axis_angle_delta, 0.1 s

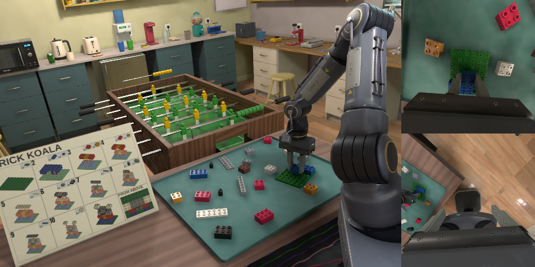R 376 -34 381, 0 0 -100, 0 -100 0, 110. L 372 347 39, 0 0 -100, 44 90 0, 30. Base. Camera -637 341 642, 86 29 -41, 28 -96 -10

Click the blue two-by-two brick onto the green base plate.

right position: 0.0 0.0 0.0; rotation: 0.58 -0.81 0.03 0.1
left position: 0.1 0.0 -0.4; rotation: -0.09 0.11 -0.99 0.5; gripper: 0.0
base: 0.0 0.0 0.0
